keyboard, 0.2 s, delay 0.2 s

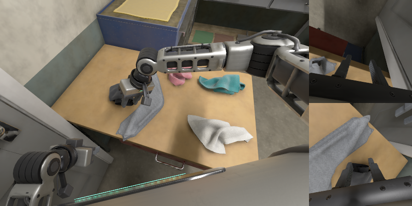R -98 454 292, -39 92 -7, -80 -37 -48, 40. L -236 507 128, 4 91 41, -100 0 9, 46. Base. Head -12 57. Camera 1340, 0 84 54, 100 0 0

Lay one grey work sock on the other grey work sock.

R> f3 s26 i3 q5 l3
